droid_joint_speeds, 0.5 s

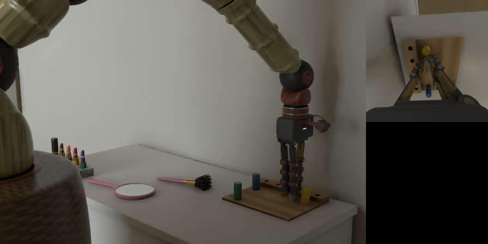R joints 13 47 26 60 0 47 -103, 744 -163 48, 1 -1 -100, -100 0 -1, 19. Torso joints 248. Base. Camera -308 -874 477, 67 71 -21, 73 -69 -1

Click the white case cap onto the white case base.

[-0.01, -0.11, -0.01, 0.06, 0.00, 0.06, 0.01, 1.00, 0.000, 0.000, 0.000, 0.000]
